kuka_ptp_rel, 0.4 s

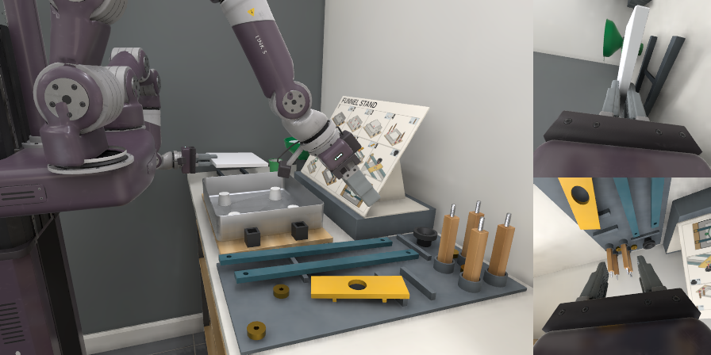R joints 10 11 44 98 -2 -14 2, 533 -267 189, 64 -10 -76, 16 99 0, 52. L joints 78 68 30 92 -73 -88 81, 342 488 83, 99 8 -8, -8 -1 -100, 14. Torso joints 767. Base. Camera 192 -804 406, 26 92 -30, 96 -27 -1

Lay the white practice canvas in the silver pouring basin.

R: PTP_REL {A1 0.05, A2 0.03, A3 0.00, A4 -0.01, A5 -0.17, A6 -0.01, A7 0.13}
L: PTP_REL {A1 -0.36, A2 -5.92, A3 0.33, A4 4.82, A5 -2.42, A6 0.63, A7 0.16}
L: GRIP(10.6)
